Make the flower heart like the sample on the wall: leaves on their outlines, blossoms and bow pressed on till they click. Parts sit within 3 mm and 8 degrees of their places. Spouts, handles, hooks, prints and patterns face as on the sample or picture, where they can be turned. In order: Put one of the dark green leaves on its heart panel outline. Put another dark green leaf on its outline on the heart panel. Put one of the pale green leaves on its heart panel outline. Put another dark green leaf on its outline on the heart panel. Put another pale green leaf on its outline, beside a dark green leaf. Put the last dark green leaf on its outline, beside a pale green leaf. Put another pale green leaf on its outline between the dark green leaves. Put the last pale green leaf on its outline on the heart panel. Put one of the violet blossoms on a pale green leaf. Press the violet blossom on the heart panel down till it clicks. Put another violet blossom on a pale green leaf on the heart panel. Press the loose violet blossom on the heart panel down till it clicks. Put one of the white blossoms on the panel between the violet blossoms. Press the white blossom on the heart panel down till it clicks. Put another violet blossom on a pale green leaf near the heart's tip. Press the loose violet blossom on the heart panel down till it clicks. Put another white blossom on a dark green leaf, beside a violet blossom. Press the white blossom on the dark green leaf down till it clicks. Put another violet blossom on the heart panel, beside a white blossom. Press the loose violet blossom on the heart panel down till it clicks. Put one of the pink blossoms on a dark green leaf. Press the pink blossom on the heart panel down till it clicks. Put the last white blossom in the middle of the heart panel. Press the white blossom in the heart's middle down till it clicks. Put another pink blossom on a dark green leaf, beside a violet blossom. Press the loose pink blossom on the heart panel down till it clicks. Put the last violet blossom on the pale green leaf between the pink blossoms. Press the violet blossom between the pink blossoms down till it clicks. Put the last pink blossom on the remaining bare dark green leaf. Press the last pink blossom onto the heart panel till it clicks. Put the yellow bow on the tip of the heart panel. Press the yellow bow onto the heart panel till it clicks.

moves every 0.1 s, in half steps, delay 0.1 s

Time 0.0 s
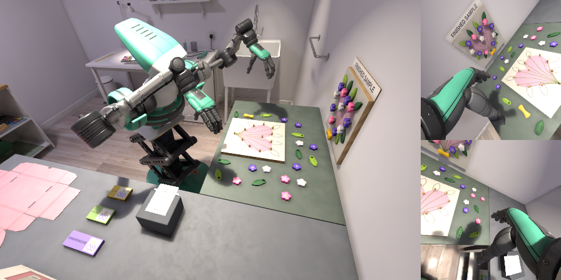C540 R491604402500600500577500436096t515488623i521606624m504606625r487607622l472604602e404585374 L555598489500600501423500564096t515512623i521394624m504394625r487393622l472396602e523601570

hold
R498494501 L498494501
R497482503e504494501 L497482503e501490497
R497466503499500498500e503484503 L497466503499500498500e499476498
R497452503e502472506 L497454503e499466496
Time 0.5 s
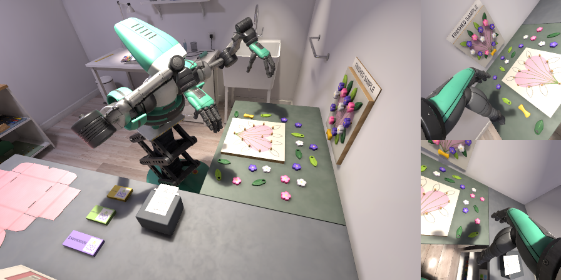C540 R491601403500600500577500436096t515488623i521606624m504606625r487607622l472604602e404584374 L555596490500600501423500564096t515512623i521394624m504394625r487393622l472396602e524601570

R496446501e505466509 L497446503e503462491
R498448501e501462510 L498448501498500501500e499460492
R500460500e499464509 L499458498e496462499
R500468500e496466508 L500466500500500500500e494464502
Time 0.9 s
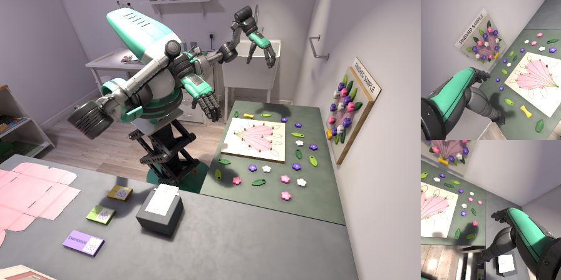C540 R490590403501600500577499436096t515488623i521606624m504606625r487607622l472604602e405577375 L555585490501600500423501564096t515512623i521394624m504394625r487393622l472396602e524593568

R500462500e494462508 L500462500e496462499
R500458500e495460510 L500460500e495460497
R500462500e497462509 L500462500e497464497
R500468500e496468508 L500468500e497468497
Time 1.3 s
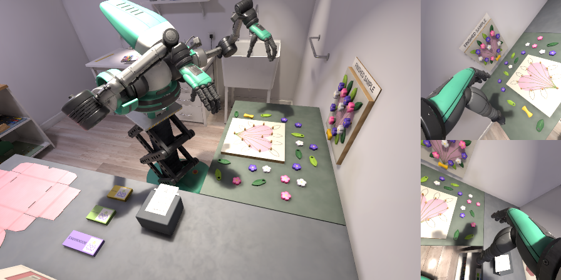C540 R490582403501600500577499436096t515488623i521606624m504606625r487607622l472604602e404570377 L555577490501600500423501564096t515512623i521394624m504394625r487393622l472396602e523585568

R500470500e496470508 L502470499e496470495
R500466500e496466508 L502466499e497468497
R500462500e496464508 L499462498500500500500e498466494
R500466500e498466507 L497466499e498468494
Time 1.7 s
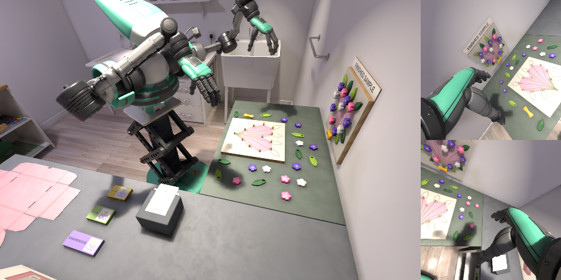C540 R491575403501600500577499436096t515488623i521606624m504606625r487607622l472604602e403563379 L555570490501600500423501564096t515512623i521394624m504394625r487393622l472396602e522578567

R502466499e498466507 L500466500e498468494
R501466497e498466507 L502466499501500502500e498470492
R501470497e498466507 L504470499e498470494
R501478497500500500500e497470505 L501478497e497476497
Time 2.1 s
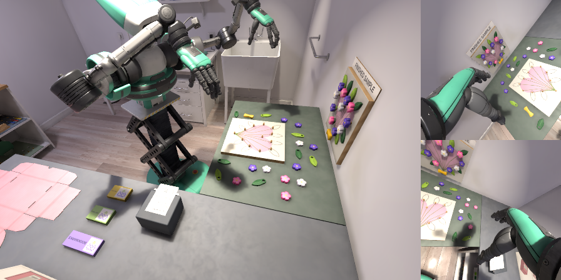C540 R491568403501600500577499436096t515488623i521606624m504606625r487607622l472604602e402556380 L555562490500600500423500564096t515512623i521394624m504394625r487393622l472396602e522572566

R502492499501500502500e501488502 L501492497e500494494
hold
hold
hold
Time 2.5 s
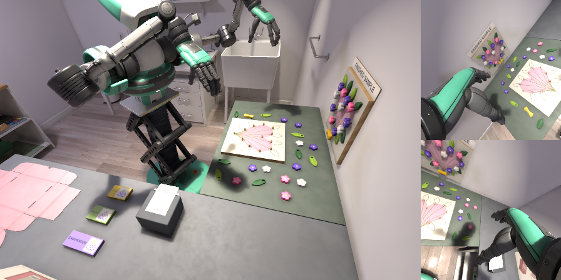C540 R491567403500600500577500436096t515488623i521606624m504606625r487607622l472604602e402552381 L555561489500600501423500564096t515512623i521394624m504394625r487393622l472396602e522569565

hold
hold
R498498501 B501499495
B502498485
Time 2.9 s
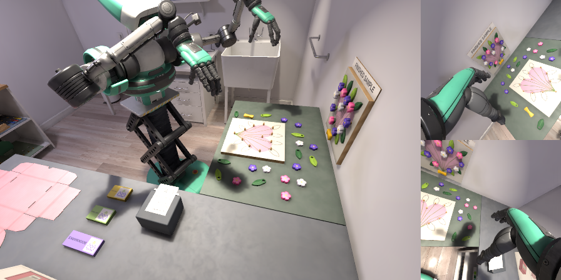C540 R491566402500600500577500436096t515488623i521606624m504606625r487607622l472604602e402552381 L556561489500600501423500564096t515512623i521394624m504394625r487393622l472396602e522569565

B504496472
B505494460
B507492449
B508490439
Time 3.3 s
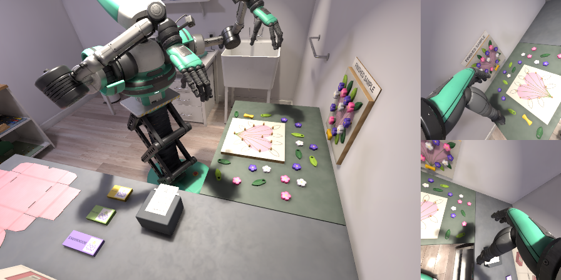C540 R483566393500600500571500430096t515488623i521606624m504606625r487607622l472604602e394552380 L554561474500600500429500571096t515512623i521394624m504394625r487393622l472396602e526569555

B509489431
B510488425
B510488421
R498498501 B510487420
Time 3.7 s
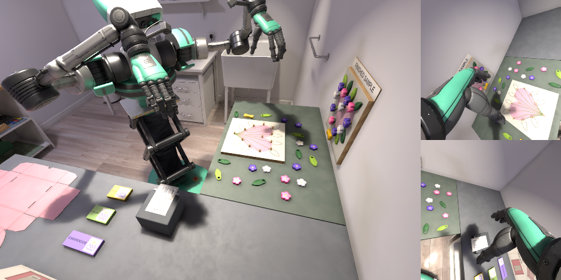C540 R459566375500600500555500417096t515488623i521606624m504606625r487607622l472604602e371552380 L546561440500600500445500583096t515512623i521394624m504394625r487393622l472396602e535569526

B510487420
B510488424
B509489429
B508490436
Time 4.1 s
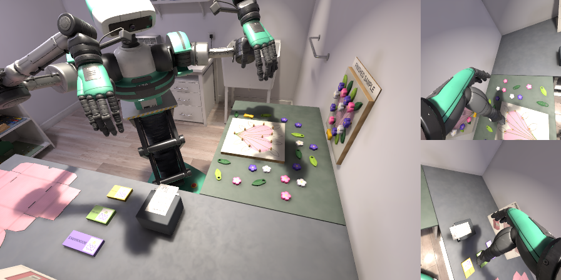C540 R430566361501600500535500406096t515488623i521606624m504606625r487607622l472604602e345552386 L529561404500600501465500594096t515512623i521394624m504394625r487393622l472396602e538569491

L501498504500500500500 B508491445
B506493456
B504495468
B503497480
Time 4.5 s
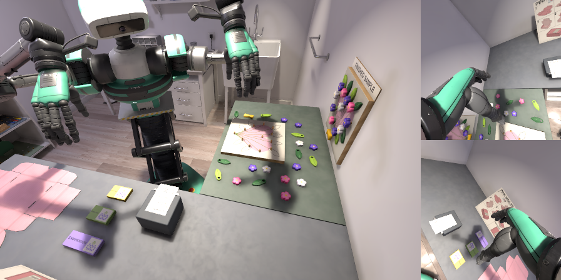C540 R409567355501600500521500402096t515488623i521606624m504606625r487607622l472604602e327552394 L513561383501600501480499598096t515512623i521394624m504394625r487393622l472396602e535569465

hold
hold
hold
hold
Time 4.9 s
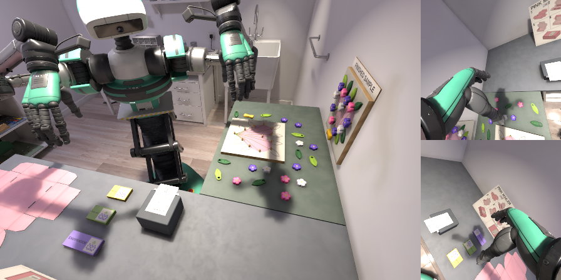C540 R406566355501600500519500402096t515488623i521606624m504606625r487607622l472604602e324552396 L511561381501600501482500598096t515512623i521394624m504394625r487393622l472396602e533569460

hold
hold
hold
hold
